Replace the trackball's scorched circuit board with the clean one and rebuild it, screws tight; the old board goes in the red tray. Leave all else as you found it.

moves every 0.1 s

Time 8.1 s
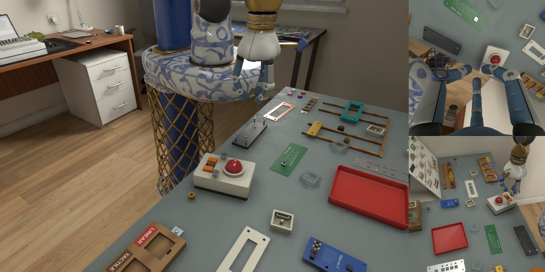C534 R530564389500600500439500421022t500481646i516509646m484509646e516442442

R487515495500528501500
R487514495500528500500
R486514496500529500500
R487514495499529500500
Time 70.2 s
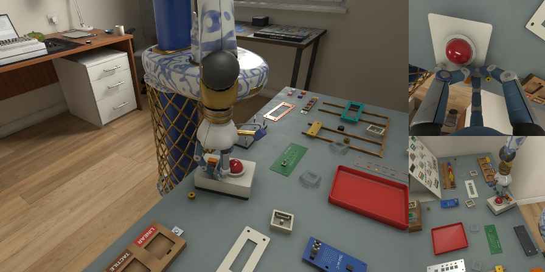C534 R508602364500600500446500416012t500487646i512507646m487506646e503466400

R500500500501439499500
R501500500500439499500
R501500500500439499500
R501500500501439499500
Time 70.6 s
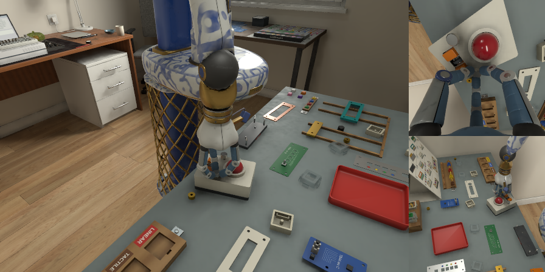C534 R508602364500600500532500405012t500486646i512507646m487506646e495467401

R501500500501439500500
R501500500500439500500e476507501
R501500500500439499500
R501501500501438499500t500513494i487490492m518495491
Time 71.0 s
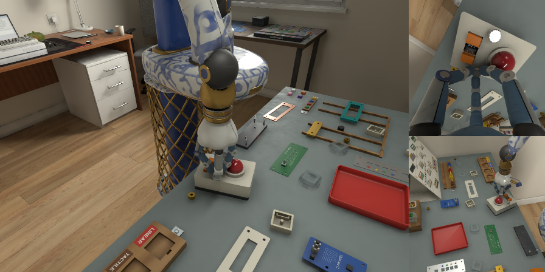C534 R508602364500600500594500465012t500486646i512507646m487505646e485470401

R501501500501438500500
R501500500500442500500
R501500500500463499500
R501500501500486500500t500513493m515494491
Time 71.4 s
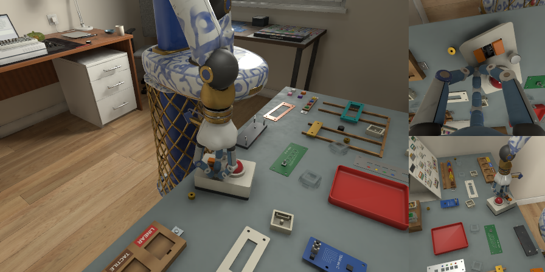C534 R508602364500600500595500531012t500486646i513506647m488506646e477473401

R501501501500498500500i484492490
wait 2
Rt500509495i487494493m511495494
Rt500503498i496498498m504498498
Rt500499500i501500500m499500500
Rt500499500i501501500m499501500
Rt500499500i501501500m499501500
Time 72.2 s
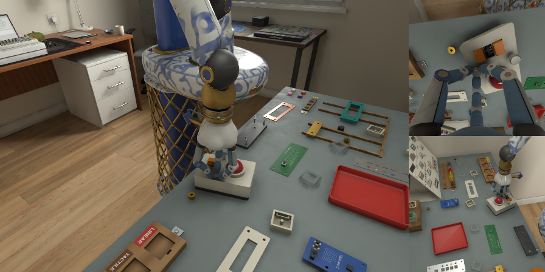C534 R508602364500600500595500531016t500483646i515506647m487507646e477473401

Rt500498500i502501500m498502500
hold
Ri501501500m499501500
R500499500500504500500
R500497500500525500500
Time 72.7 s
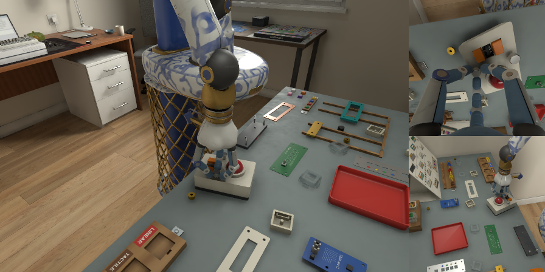C534 R508602364500600500597500525019t500482646i516507646m485508646e478473401

R500496500500548501500i501501500m499500500
R500497500500559501500i500502500m499501500e519491500
R500499500500561501500
R499500500500562500500
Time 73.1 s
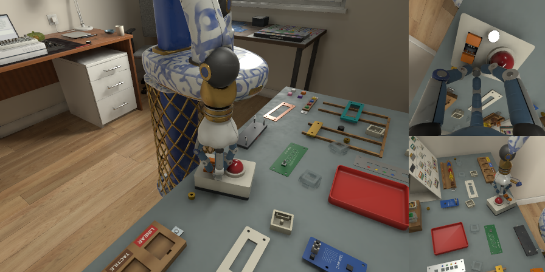C534 R508601365500600500589500454020t500482646i516508646m484509646e485469401

R500500499499562500500
R501500499500562501500
R500499500500562501500
R500499500500562501500
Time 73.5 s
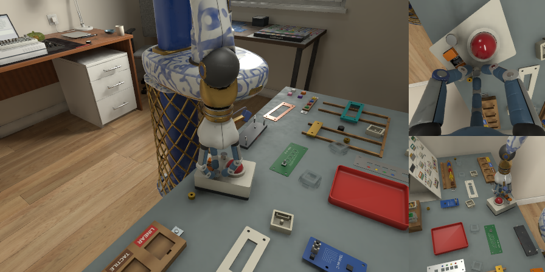C534 R508601364500600500507500400020t500482646i516509646m484509646e495467401

R500500500500562501500
R500500500499561501500e517498500
R499500500499561501500
R499500501500562500500
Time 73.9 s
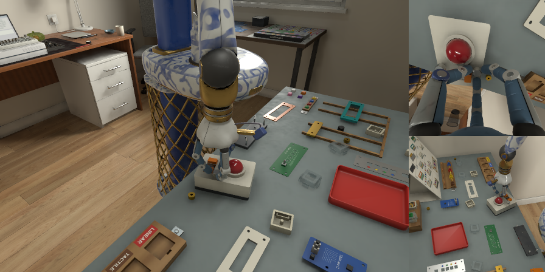C534 R508601364500600500426500433021t500482646i516509646m484509646e503466401

R500500500500561500500
R500499500499561501500
R500499500499562501500
R500500500500561501500
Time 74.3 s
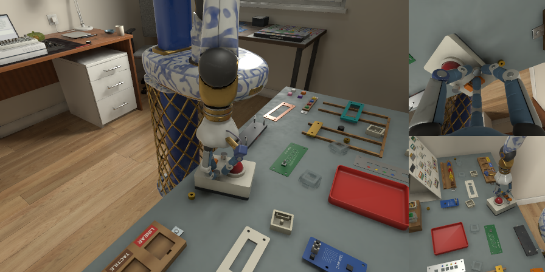C534 R508601364500600500401500516021t500482646i516509646m484509646e511465401

R500501499500561501500
R500502499500561501500
R500503500500557500500
R500502500499536500500
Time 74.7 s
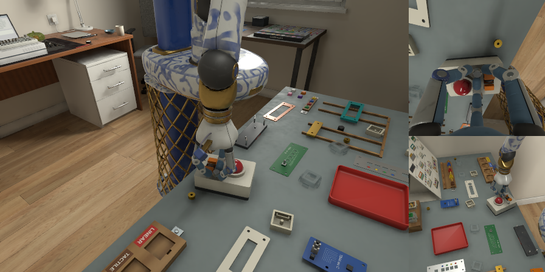C534 R508602364500600500446500584021t500482646i516509646m484509646e520467401

Re502500500
hold
hold
Rt500502500i498499500m501499500
Rt500504500i496498500m503498500
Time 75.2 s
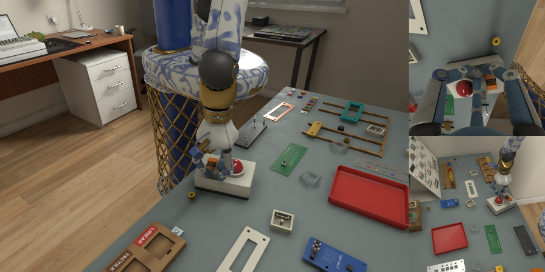C534 R508602364500600500450500586020t500482646i516509646m484509646e520467401

Rt500504500
Rt500504500i496498500m503498500
Rt500504500i500501500m499501500
Rt500502499i495498498m504498498
Rt500507496i489494494m510494495
Rt500510494i485491491m515491492
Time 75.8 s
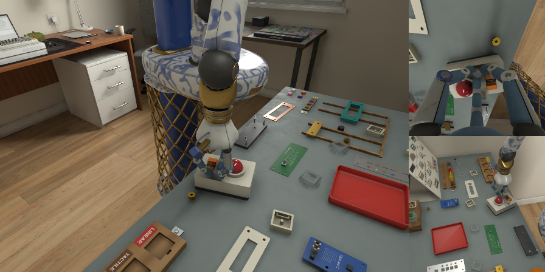C534 R508602364500600500449500586014t500486646i513508647m486508646e520467401

R500500500501496500500t500508496i488493493m512494494
R500500501501476500500
R500500501500453500500
R500500501500441499500t500508496i487493493m512494494
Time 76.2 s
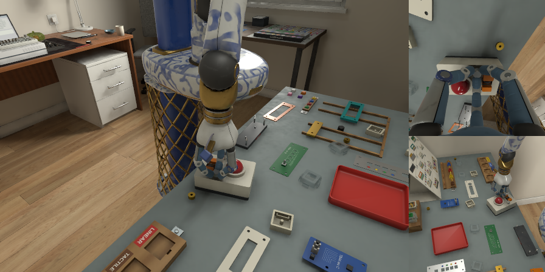C534 R508602364500600500423500564013t500487646i513507646m486507646e518467401

R500500501500438499500t500510495i486493492m514494492
R500500500500438500500t500511494i484492491m516493491e477498500
R500500500500438500500
R500500500501438499500
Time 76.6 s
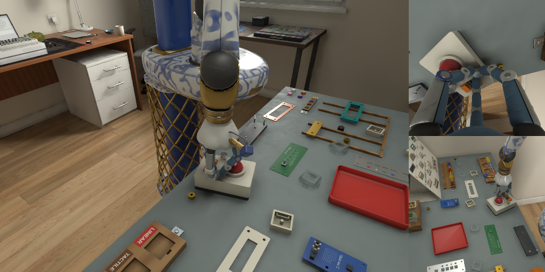C534 R508602364499600499402499480012t500487646i513507646m487507646e509466400

R500500500501439499500
R500500500501438499500
R500500500500439499500
R500500499500439499500
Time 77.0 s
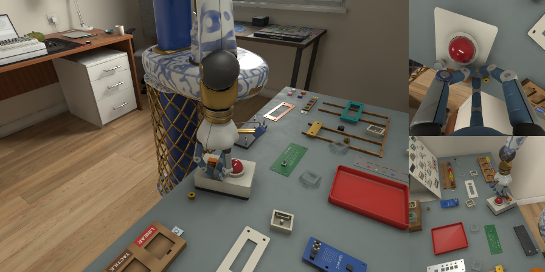C534 R508602365500600500455500411012t500487646i512507646m487507646e501466400

R500500499500439499500
R500500499501439500500
R501500500501439500500e477505501
R501500500500439499500
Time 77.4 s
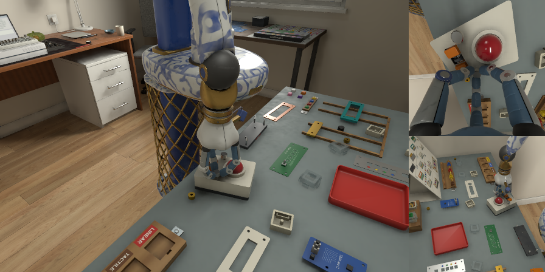C534 R508602365499600500542500409012t500486646i512506646m486506646e492468401

R501500499500439499500
R501500499501439499500
R501501500501438499500t500512494i486491491m517495491
R501501500500438500500
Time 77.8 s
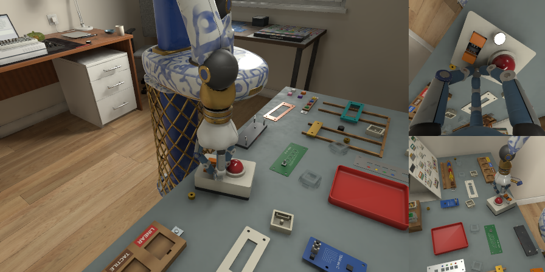C534 R508602364500600500597500476012t500486646i512506646m486506646e482471401

R502500500500442500500
R502500500500463500500e486508500
R502500500500486499500
hold
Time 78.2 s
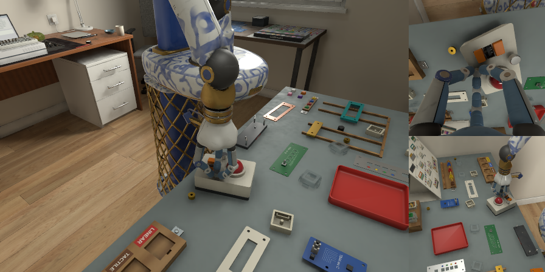C534 R508602364500600500595500531012t500486646i513505646m488507645e476474402

Ri483494491m515494492
Rt500509496i487495494m511496495
Rt500503498i495498498m504498498
Rt500499500i501500500m499500500
Rt500499500m499501500
R501501501t500499500i501501500m498501500
Rm499501500
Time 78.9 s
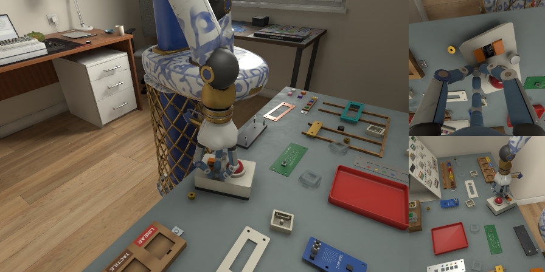C534 R508602364500600500595500531017t500483646i515506647m486507646e476474402

Rm499501500
Rt500500499
R500499500500504500500
R500498500500525501500
R500496500500548501500
